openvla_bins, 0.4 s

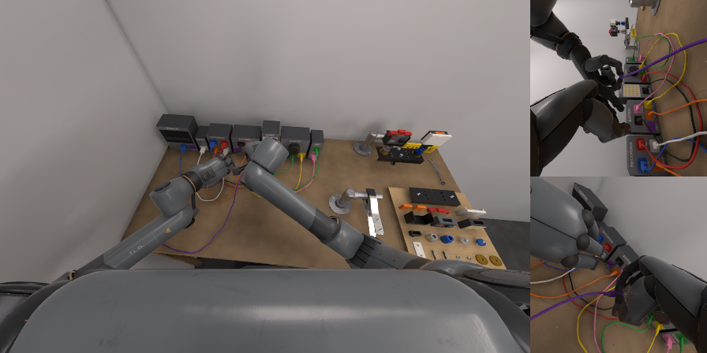R -44 -41 644, -4 49 87, -31 -83 45, 0, tips 16 35 107, 25 54 109, 6 45 63, -14 43 56. L -152 -47 636, -1 -40 92, -92 35 15, 15, tips 20 -27 124, 25 -68 124, 6 -49 119, -12 -33 68. Base. Head 0 58. Camera 1483, 0 -53 -85

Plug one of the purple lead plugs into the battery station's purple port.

107 108 158 128 108 96 0 129 128 128 128 127 127 128 128 128 128 128 128 143 126 142 183 127 194 40 128 128 128 128 128 128 128 128 128 128 128 128 128 128 128 128 128
